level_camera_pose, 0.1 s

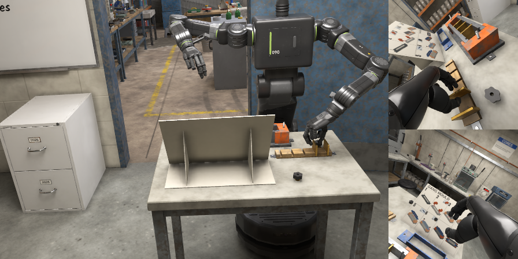R 5 419 1537, 25 89 -38, 12 -42 -90, 27, tips 14 26 125, 23 68 126, 6 67 125, -10 40 66, -21 39 59. L 461 702 1400, 0 100 1, 100 0 -3, 22, tips 15 -28 124, 23 -65 125, 6 -66 126, -10 -40 66, -22 -40 59. Base. Camera 765, -3 40 92, 100 7 0
R501605634525589462512458410027t500500500i500500500m500500500r500500500l500500500 L615676600500600501600500497022t500500500i500500500m500500500r500500500l500500500 B500500500

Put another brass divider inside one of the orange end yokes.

Ri500500499m499500500r500500499 L615677600500600500600500497023t500499500m500500499
